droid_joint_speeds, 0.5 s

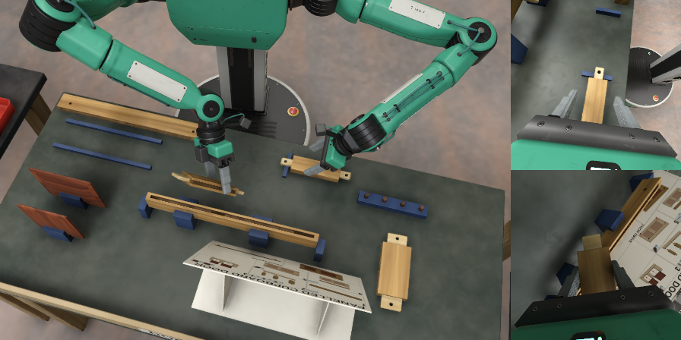R joints 119 11 -125 114 -119 52 -16, 577 33 136, 60 17 -78, 54 64 55, 59. L joints 69 76 -82 123 107 -60 119, 438 266 59, -4 -56 -83, -99 13 -5, 71. Torso joints 506. Base. Camera 1111 188 1244, -47 -6 -88, -11 99 -1

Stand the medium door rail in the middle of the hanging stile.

[0.19, -0.24, -0.13, -0.08, 0.01, 0.14, -0.39, 0.56, 0.00, 0.00, 0.00, 0.00, 0.00, 0.00, 0.00, 0.35, -0.001, 0.000, 0.000, 0.000]
